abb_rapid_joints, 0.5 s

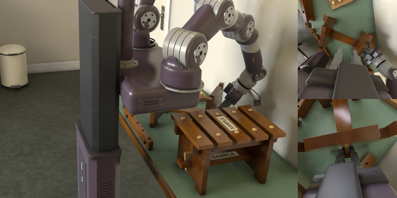R joints -28 57 45 43 37 52 -136, 392 106 107, -36 34 -87, 69 72 -1, 23. L joints 7 13 8 136 -1 24 52, 321 224 316, -1 0 -100, 85 -53 -1, 32. Torso joints 842. Base. Camera -434 -1207 842, 33 85 -42, 94 -34 5
T_ROB_R: MoveAbsJ [-27.9,57.3,44.7,43.1,37.0,51.7,-135.9], vmax, fine, tool0;
T_ROB_R: g_MoveTo 22.8;
T_ROB_L: MoveAbsJ [7.1,12.8,8.4,135.6,-1.0,23.8,52.1], vmax, fine, tool0;
T_ROB_L: g_MoveTo 31.9;
Set_torso [841.6];
Set_base [0.0,0.0,0.0];

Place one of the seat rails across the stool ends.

T_ROB_R: MoveAbsJ [-26.0,47.4,42.8,55.5,36.4,51.9,-137.4], vmax, fine, tool0;
T_ROB_L: MoveAbsJ [7.2,12.2,9.3,135.1,-1.0,24.0,52.1], vmax, fine, tool0;
